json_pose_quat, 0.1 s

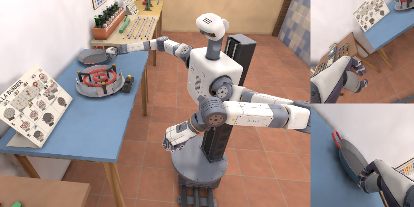R 548 -818 37, 20 -47 -86, 71 -53 46, 0, tips 15 39 124, 23 53 126, 6 52 124, -10 40 60, -21 40 54. L 421 410 222, 0 -1 -100, -94 33 -1, 16, tips 15 -31 124, 24 -62 125, 6 -62 125, -10 -40 66, -21 -39 59. Base. Camera 632 846 819, -23 -74 -63, -95 30 -1
{"right": {"position": [0.548, -0.818, 0.037], "rotation": [0.266, 0.874, 0.406, -0.008], "gripper": 0.000, "thumb": [0.015, 0.039, 0.124], "index": [0.023, 0.053, 0.126], "middle": [0.006, 0.052, 0.124], "ring": [-0.010, 0.040, 0.060], "little": [-0.021, 0.040, 0.054]}, "left": {"position": [0.421, 0.410, 0.222], "rotation": [0.001, 0.577, -0.817, 0.004], "gripper": 0.016, "thumb": [0.015, -0.031, 0.124], "index": [0.024, -0.062, 0.125], "middle": [0.006, -0.062, 0.125], "ring": [-0.010, -0.040, 0.066], "little": [-0.021, -0.039, 0.059]}, "base": [0.000, 0.000, 0.000]}

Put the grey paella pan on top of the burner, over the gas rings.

{"right": {"position": [0.516, -0.815, 0.036], "rotation": [0.262, 0.858, 0.441, -0.001], "thumb": [0.017, 0.059, 0.116], "index": [0.021, 0.041, 0.121], "middle": [0.005, 0.044, 0.120], "ring": [-0.010, 0.041, 0.057], "little": [-0.021, 0.041, 0.053]}, "left": {"position": [0.420, 0.410, 0.222], "index": [0.025, -0.062, 0.125], "little": [-0.021, -0.040, 0.060]}}
